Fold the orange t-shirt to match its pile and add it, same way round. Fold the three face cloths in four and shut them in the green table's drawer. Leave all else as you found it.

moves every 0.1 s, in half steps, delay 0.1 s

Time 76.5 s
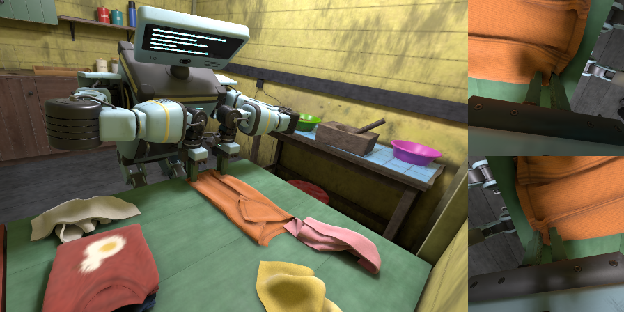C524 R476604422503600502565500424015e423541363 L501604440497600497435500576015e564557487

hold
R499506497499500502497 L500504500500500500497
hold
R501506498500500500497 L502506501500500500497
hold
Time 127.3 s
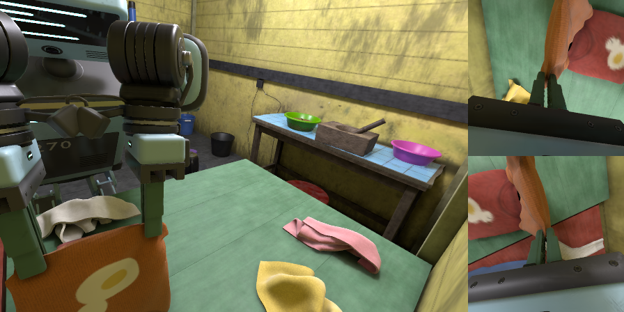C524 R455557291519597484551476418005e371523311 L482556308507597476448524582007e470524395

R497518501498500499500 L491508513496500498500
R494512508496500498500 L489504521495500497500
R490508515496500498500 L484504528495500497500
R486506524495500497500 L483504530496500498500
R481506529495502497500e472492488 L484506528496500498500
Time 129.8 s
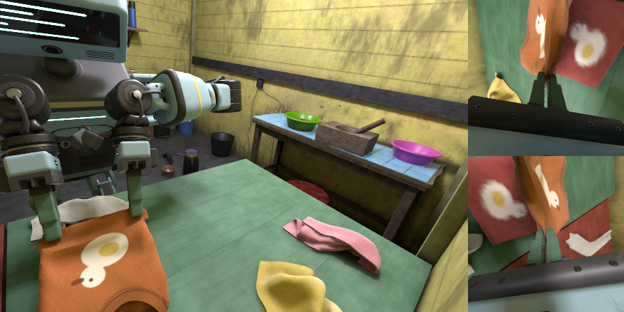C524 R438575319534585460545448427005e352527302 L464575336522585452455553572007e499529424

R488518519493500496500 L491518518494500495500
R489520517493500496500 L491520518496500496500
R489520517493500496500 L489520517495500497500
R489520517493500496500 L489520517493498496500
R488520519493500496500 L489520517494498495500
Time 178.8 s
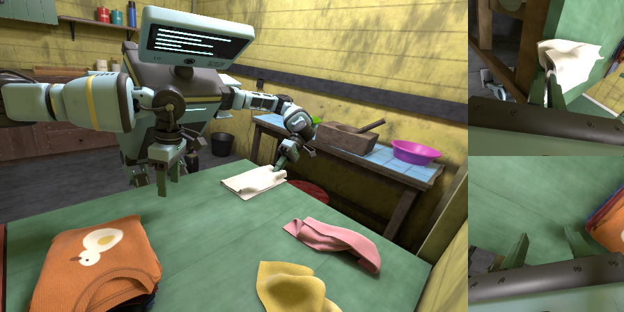C524 R469583374500600499483499401061e393533359 L555603451450571451449430450006e572552553

L495470497513504488500
L494464495514504485500
L493462492516502481500
L489462490518500482500
L486464488518500482500e513474457
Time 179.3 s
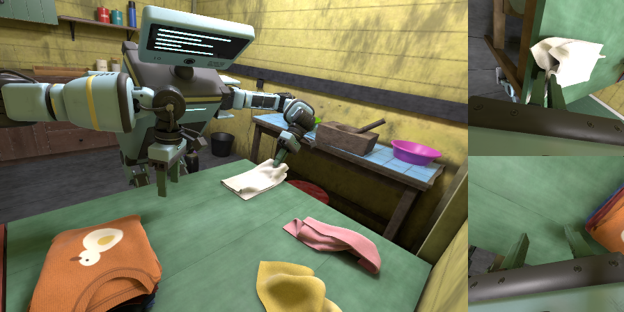C524 R469583374500600499483499401061e393533359 L554595450459583461439444444006e574549548

L483466485516500481500e512468454
L482468482517500479500
L480470481518500482500
L477472479518500482500
L475474478518500482500
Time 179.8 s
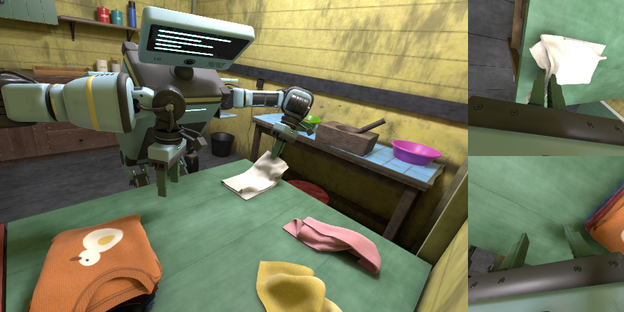C524 R469582374500600499483499401061e393533359 L548584445476594477431467436006e577539530

L474476476518500482500
L471480474516500481500
L471486474516502481500
L471490472518502482500
L470494471517500484500
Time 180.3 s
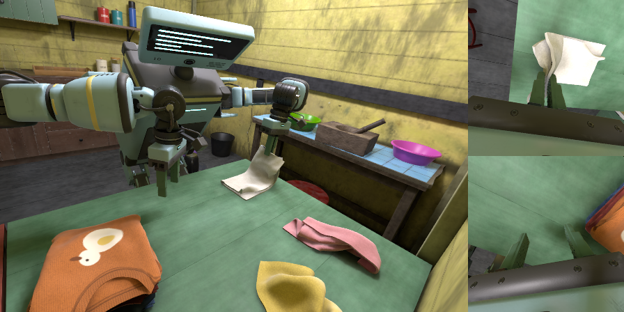C524 R469582374500600499483499401061e393533359 L541579438493600493427490433006e575531509

L469496473515500483500
L469498473516500481500
L468498470516500481500
L468500470515500483500
L470502471515500483500e458476427
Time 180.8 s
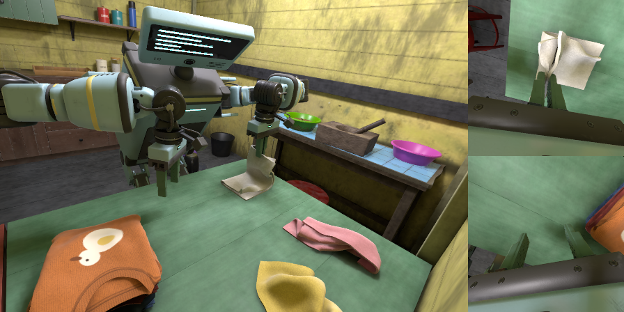C524 R469583374500600499483499401061e393533359 L532578430510599508427513432006e567525488

L471504474518500482500
L471510474518500482500
L469516473516500481500e445482432
L471520474516500481500e438478436
L474522476516500481500e439490438
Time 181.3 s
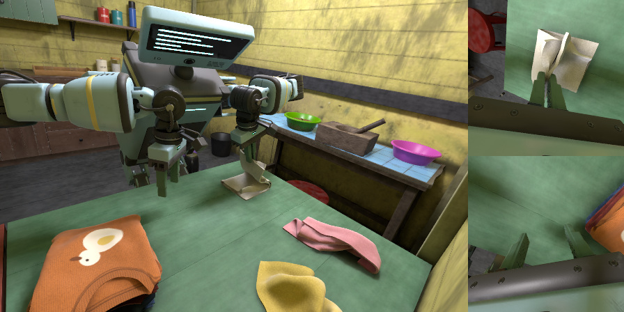C524 R469583374500600499483499401061e393533359 L525580423524594523431533436006e556521473

L477524479518500482500e440494445
L479524480518500482500e434488449
L480528481516502481500e431494450
L481530484516502481500e437510452
L486532488514500485500e453526461
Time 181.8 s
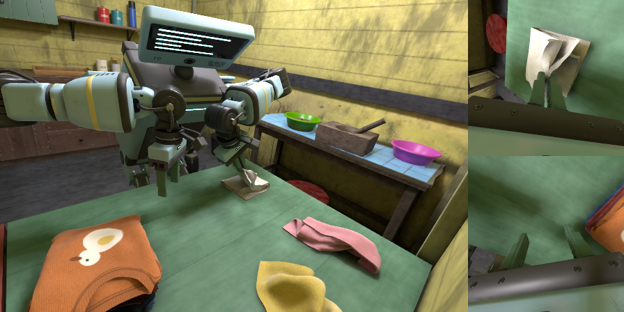C524 R469582374500600499483499401061e393533359 L519587417540584537439555443006e538519458

L489534490511500487500e462530468
L493536492507500490500e477538475
L494532495504500496500e496546485
L497526496504500497500
L501518498
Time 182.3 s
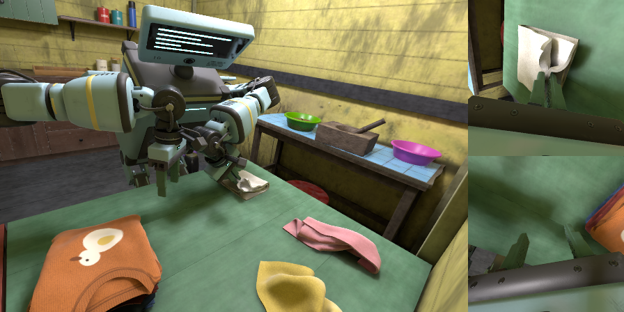C524 R469582374500600499483499401061e393532359 L516596415548575545445566449006e530528450

L498510499
hold
L500500500
hold
hold
L501496503
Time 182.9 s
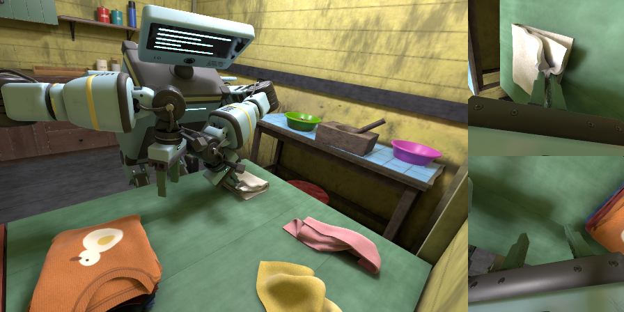C524 R469583374500600499483499401061e393532359 L516598414549574545446567449006e530530449

L504494504
L504494504e501490503
L505496503500500500508e498484504
L504494502
L502494501501500498512
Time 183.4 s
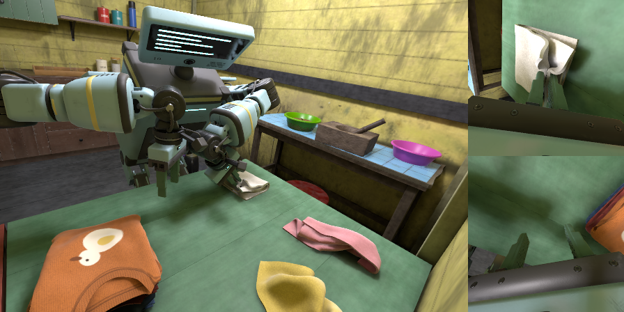C524 R469583374500600499483499401061e393533359 L517597415549575545445567449014e530528450

L496490498
L494484495e496500498
L494486495e502504501
L496494496
L499498497
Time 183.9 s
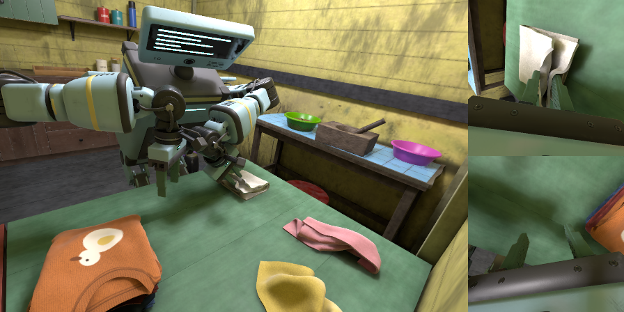C524 R469582374500600499483499401061e393533359 L516594414550574545446567449022e529528449

hold
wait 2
L498494499498500504500e501490503
L496486496494500508500e501474507
L495478493490502511500e504464513
L496474491488502514500e512466517
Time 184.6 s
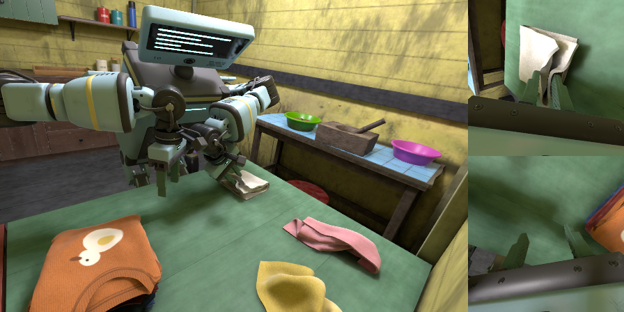C524 R469583374500600499483499401061e393533359 L515593414547576544444565448022e529525450

L498470490485502517500e524470523
L499468488484504519500e531476527
L501474489484504519500
L505478489484504519503
L511482492486510520500
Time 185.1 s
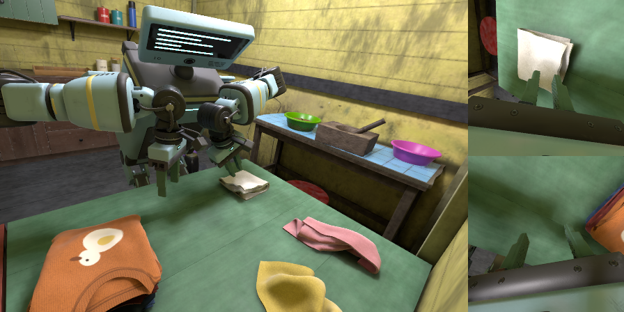C524 R469583374500600499483499401061e393533359 L515584411534589530432545442022e538517458

L514486494488514519505
L521488497489516517500
L527488500489516517503
L532490503489516517500
L534492504491516518500
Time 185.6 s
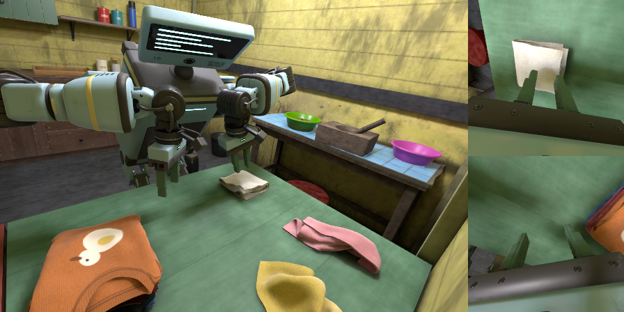C524 R469583374500600499483499401061e393533359 L519581410523596517420528447030e547517465

L538492505491514518500
L542492505489514517505
L542494505489516517500e540508549
L543496504489516517500
L541496503490518515500
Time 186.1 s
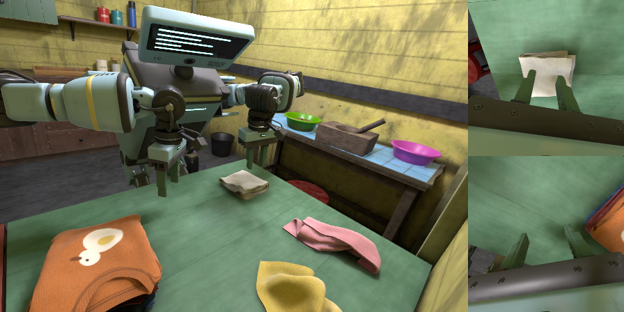C524 R469583374500600499483499401061e393533359 L530579411508600505410509458035e559520477

L541500503492520512500
L544502502494522508500
L545502500495524506500
L547502499496524504500
L549502500496524503500
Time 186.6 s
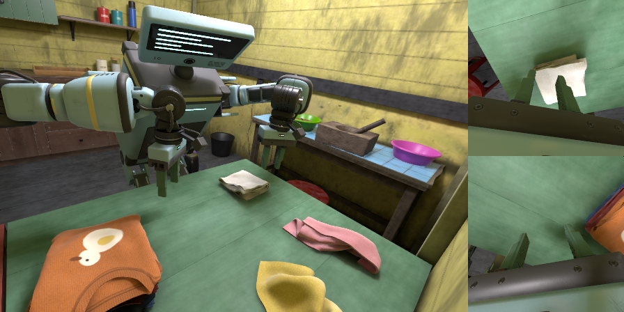C524 R469583374500600499483499401061e393533359 L542579412497600497403497477035e566525486

L547502501496522503500
L542504501496520503500
L531504500496516503500
L522502500497510501500
L512502499
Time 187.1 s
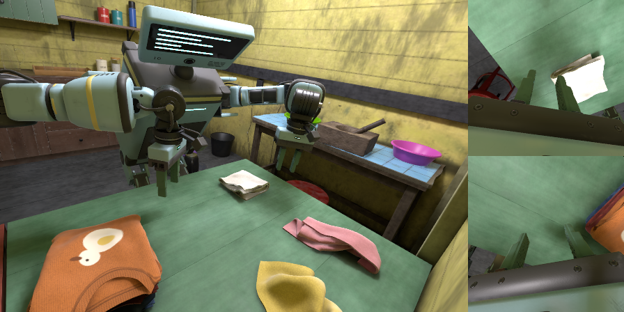C524 R469583374500600499483499401061e393533359 L553580412493600495400493497035e569529490

L503502499500502500500
Le498494499
L500500500
hold
R502500501
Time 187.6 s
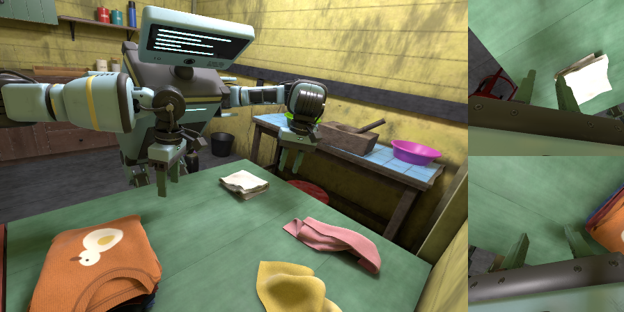C524 R469583374500600499483499401061e393533359 L555580412493600495400493499035e569529491

R508500506500502500500
R517500515500506500500
R528500525500508500500
R536500531500510500500
R544502538500514500500
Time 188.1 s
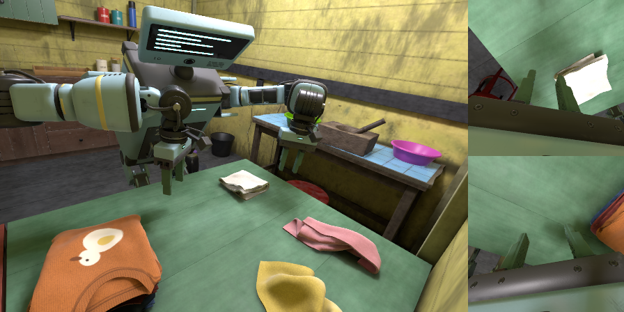C524 R473582378500600499479499402061e400532358 L555580412493600495400493499035e569529491

R549502540500516500503
R551502541500516500500e556486508
R548502542503516499504
R546502543502516501500
R548502542500514500500
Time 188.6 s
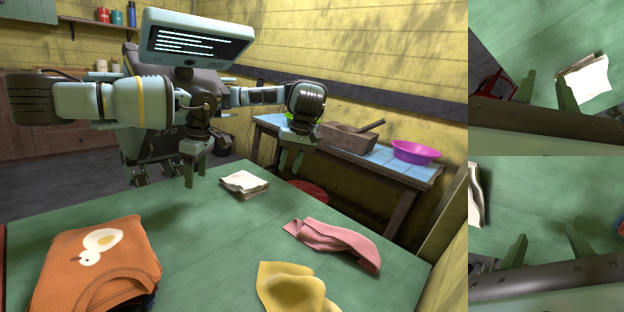C524 R485583388500600499466499406065e413530360 L555580412493600495400493499035e569529491

R546502541501514498500
R546504541501516498500
R545504540500516500500
R545504540500514500503e553490524
R544506542500514500500
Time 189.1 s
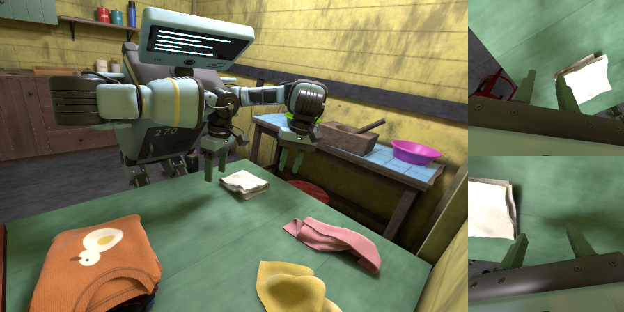C524 R498584399500600500452500412065e429529365 L555580412493600495400493499035e569529491

R545506540500516500500
R543506539501516498500
R543506539501516498500
R542508541500516500500
R546512543500516500503
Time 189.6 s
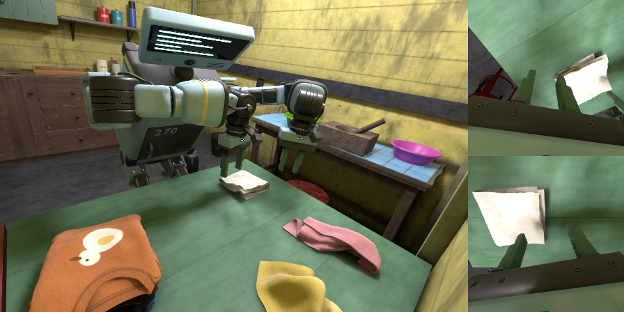C524 R511586412500600500439500421068e446529374 L555580412493600495400493499035e569529491

R547520544500516500500e548502538
R544526542500518500500
R529532530501514498500
R514536516501510498500
R506532505
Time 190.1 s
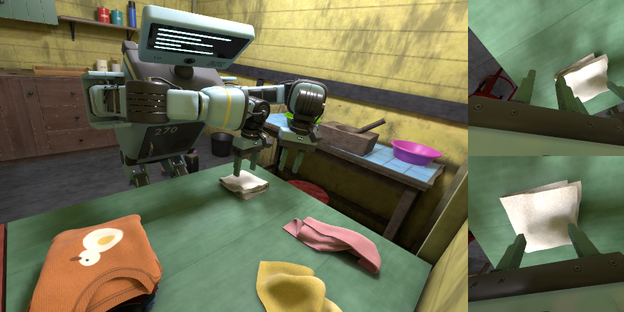C524 R522592422500600500428500431071e456532382 L555580412493600495400493499035e569528491

R502524501500502500500
R500514500
hold
hold
hold
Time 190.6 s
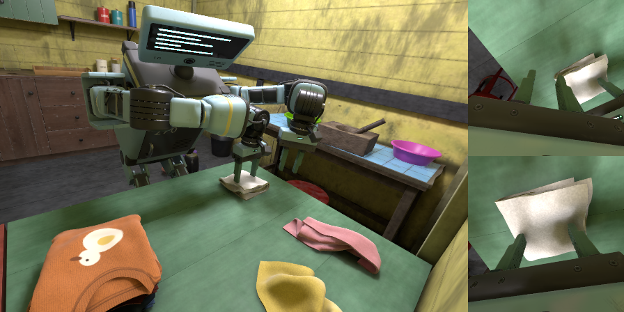C524 R522597422500600500426500432071e457534382 L555580412493600495400493499035e569528491

R500502500
R500510500
R500516500
R500516500
R500516500500500500497
R500518500500500500509
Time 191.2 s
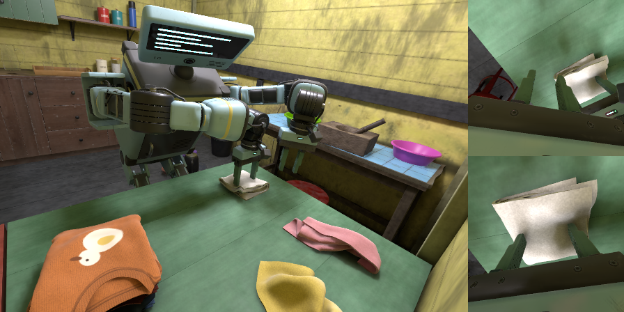C524 R522600422500600500427500432070e457535382 L555580412493600495400493499035e569528491

R500514500
hold
R498504499
R498502499
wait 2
R495502497
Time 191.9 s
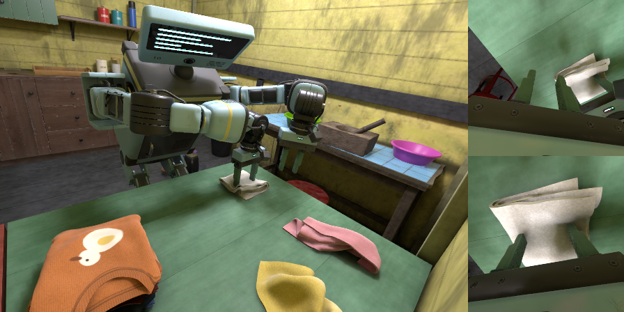C524 R522601422500600500427500432070e457537382 L555580412493600495400493499035e569528491

R487502494
R479502489
R470502485
R459502479
R450504475
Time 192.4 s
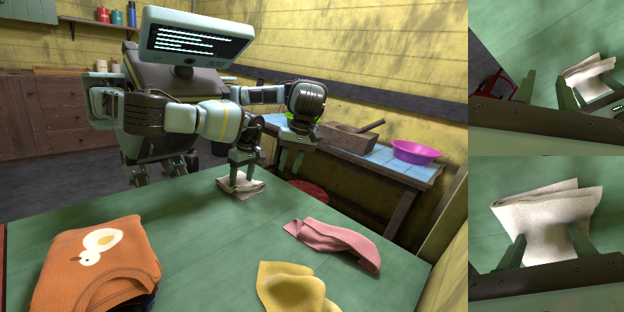C524 R518601420500600500427500432070e453536378 L555580412493600495400493499035e569528491

R445502472500502500500
R443502471
R443502471
R445504472
R445504472
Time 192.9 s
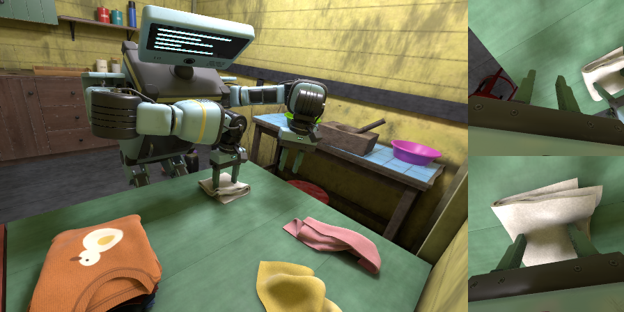C524 R504601413501600500426501433070e440536369 L555580412493600495400493499035e569528491

R443502471499502502500
R443502471
R445504472
R443502471
R443502471
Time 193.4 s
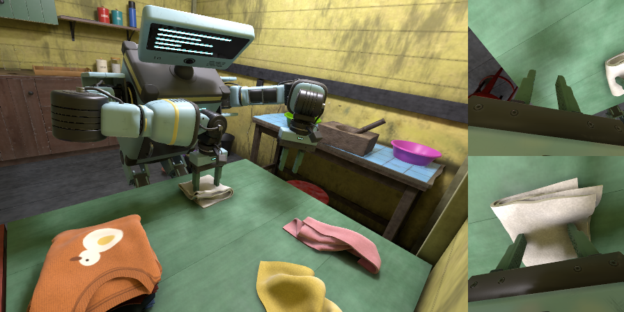C524 R489601406501600500425501433070e426536362 L555580412493600495400493499035e569528491

R443502471
R443502471499502502500
R443502471
R443502471
R445502472
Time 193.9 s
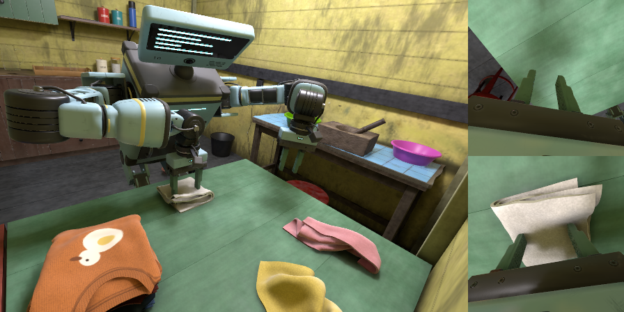C524 R474601399500600500425500434070e408537358 L555580412493600495400493499035e569528491

R445502472
R442502473
R442502473500502500500
R446502473
R455502478
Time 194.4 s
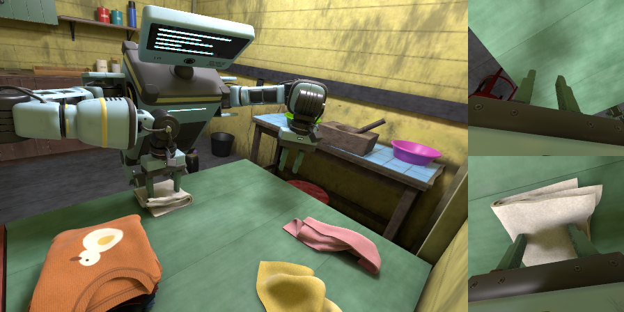C524 R459601391501600500424500434070e389539358 L555580412493600495400493499035e569528491

R466502483 L500500500
R473502487
R482502491
hold
hold
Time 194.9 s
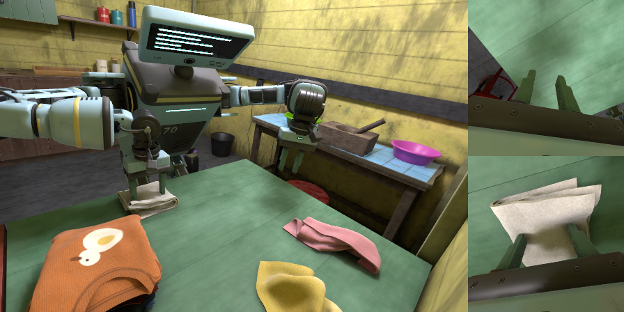C524 R451601387501600500424501435070e378541360 L555580412493600495400493499035e569528491

hold
R500490500
R499478497
R502466496
R504460497500498500496
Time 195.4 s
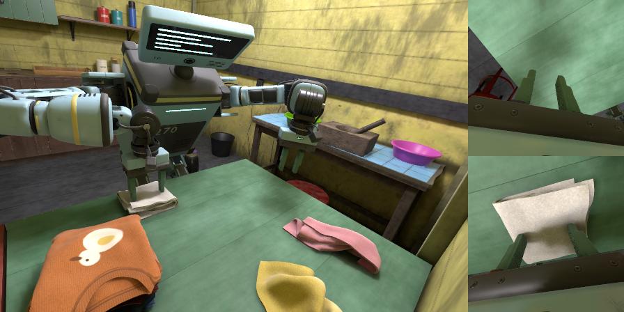C524 R450598387500600500424500435070e378540360 L555580412493600495400493499035e569528491

R504464497500490500500
R506472496500482500495
R509480496499478502500
R511482496499476502497
R513482497500476500500
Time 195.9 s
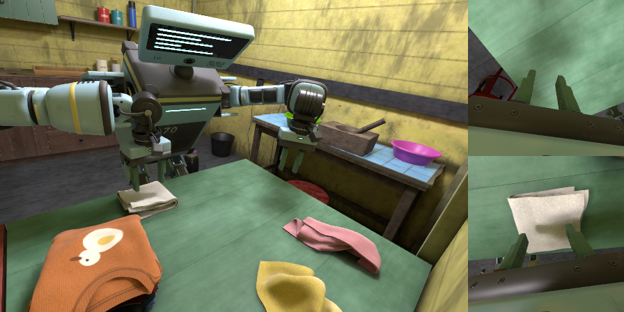C524 R452589386500600500436500423061e380536360 L555580412493600495400493499035e569528491

R513484496500476500497
R516486495500476500500
R518486496500474500497e516484499
R521486495500474500500e519488498
R522488496500476500497e521492497
